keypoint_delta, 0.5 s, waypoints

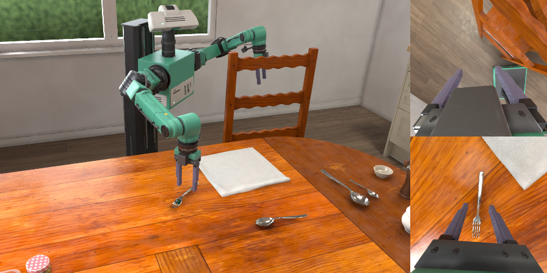R -33 766 1162, 0 100 0, 88 0 -47, 50. L 310 634 1946, 17 98 -3, -41 5 -91, 80. Camera 1552, 2 45 90, 100 -4 0

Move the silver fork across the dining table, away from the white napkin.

R500534500 L500501500
